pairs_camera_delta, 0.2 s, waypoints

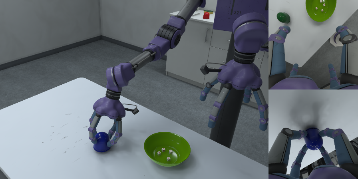R -134 203 1043, -25 95 20, -57 2 -82, 65, tips 0 -42 179, 42 0 179, -1 42 178, -38 -1 178. L 324 69 835, -1 87 49, -66 -38 65, 195, tips 0 110 179, 110 0 179, 0 -110 179, -110 0 179. Camera 742, 1 -87 -49

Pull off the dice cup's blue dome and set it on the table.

R: position x=+21 y=-32 z=+42 rotation rx=-0.1 ry=+0.0 rz=+0.0 grip=-14 thumb thumb_x=+0 thumb_y=+9 thumb_z=-3 index index_x=-15 index_y=+0 index_z=-6 middle middle_x=+0 middle_y=-13 middle_z=-4 ring ring_x=+12 ring_y=+0 ring_z=-5 | L: position x=+0 y=+0 z=+0
